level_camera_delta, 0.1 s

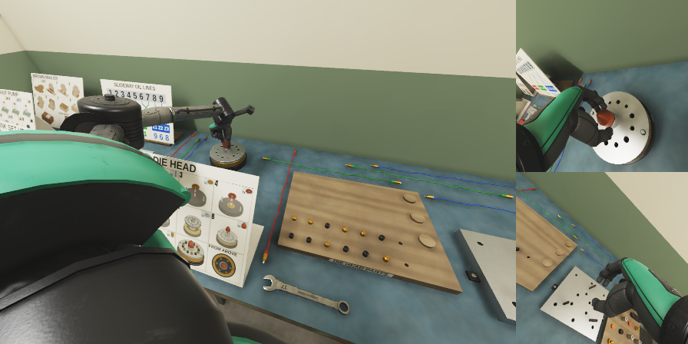R 625 250 138, 1 100 1, 24 -1 97, 31, tips 15 23 124, 24 70 125, 6 70 125, -10 40 66, -21 39 60. L -145 456 711, 0 100 1, 41 1 -91, 37, tips 16 -21 124, 24 -73 125, 6 -73 125, -10 -41 66, -22 -40 58. Base. Head 43 40. Camera 557, -1 66 75, 100 2 0

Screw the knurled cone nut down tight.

R500500500500500500501t500500499r500500500l500500500 L501501501500447501499t500500500m499501500r500500500l501500500 B500500500
